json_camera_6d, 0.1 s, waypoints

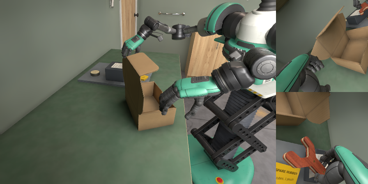R -45 -185 887, -25 67 70, -74 33 -58, 24, tips 16 23 124, 22 62 126, 4 62 125, -13 57 122, -28 58 109. L 113 54 448, -22 81 55, 92 35 -16, 50, tips 15 -15 124, 21 -80 125, 4 -80 126, -12 -80 122, -28 -82 110. Base. Camera 425, 2 -86 -51
{"right": {"position": [-0.045, -0.185, 0.887], "rotation": [0.626, 0.660, -0.416, -0.740, 0.333, -0.585], "gripper": 0.024, "thumb": [0.016, 0.023, 0.124], "index": [0.022, 0.062, 0.126], "middle": [0.004, 0.062, 0.125], "ring": [-0.013, 0.057, 0.122], "little": [-0.028, 0.058, 0.109]}, "left": {"position": [0.113, 0.054, 0.448], "rotation": [0.320, -0.475, 0.820, 0.923, 0.353, -0.155], "gripper": 0.050, "thumb": [0.015, -0.015, 0.124], "index": [0.021, -0.080, 0.125], "middle": [0.004, -0.080, 0.126], "ring": [-0.012, -0.080, 0.122], "little": [-0.028, -0.082, 0.110]}, "base": [0.000, 0.000, 0.000]}

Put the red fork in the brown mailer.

{"right": {"position": [-0.014, -0.159, 0.853], "rotation": [0.498, 0.703, -0.508, -0.845, 0.263, -0.465], "gripper": 0.009, "thumb": [0.017, 0.045, 0.118], "index": [0.021, 0.049, 0.122], "middle": [0.004, 0.057, 0.123], "ring": [-0.012, 0.054, 0.120], "little": [-0.028, 0.058, 0.109]}, "left": {"position": [0.113, 0.054, 0.448], "rotation": [0.320, -0.475, 0.820, 0.923, 0.353, -0.155], "gripper": 0.051, "thumb": [0.014, -0.014, 0.124], "index": [0.021, -0.080, 0.125], "middle": [0.004, -0.080, 0.126], "ring": [-0.012, -0.081, 0.122], "little": [-0.027, -0.081, 0.110]}, "base": [0.000, 0.000, 0.000]}
